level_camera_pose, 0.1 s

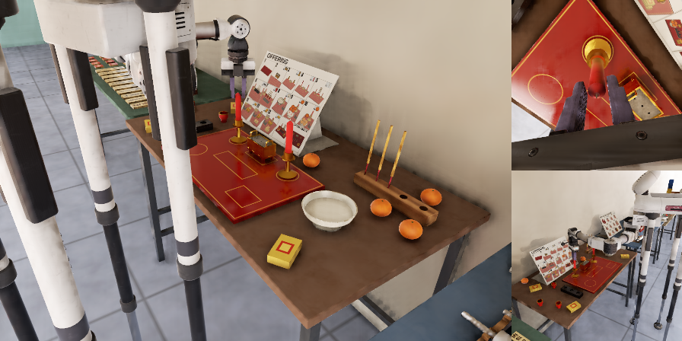R -58 440 1288, -1 100 2, 100 1 5, 25. Base. Camera 631, 0 50 87, 100 -1 0
R486610572499600502600501505025 B500500500

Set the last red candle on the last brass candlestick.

R486610572499600502600501505035
